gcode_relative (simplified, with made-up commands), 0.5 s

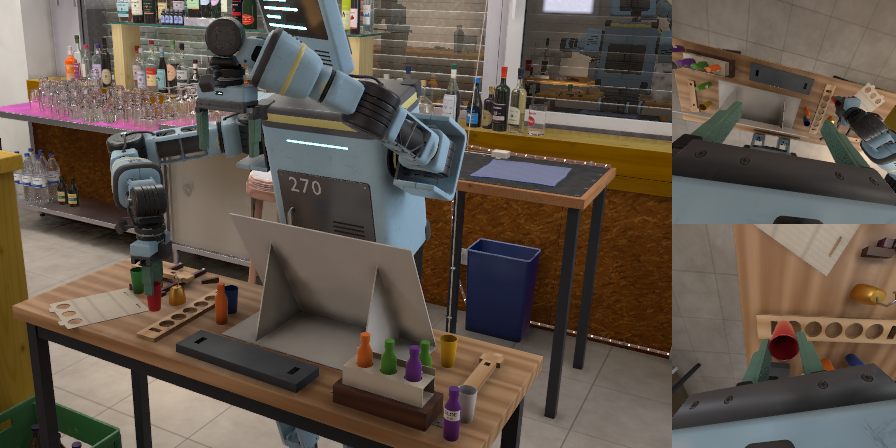R 440 -254 110, 1 1 -100, -96 -29 -1, 35. L 499 25 484, 0 0 -100, 0 -100 0, 110. Base. Camera 1634 921 791, -83 -47 -31, -50 86 1

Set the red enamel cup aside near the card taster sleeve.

T1 G91 G1 X-21.1 Y-48.2 Z-27.2 A0.1 B0.0 C-11.6 S0.1
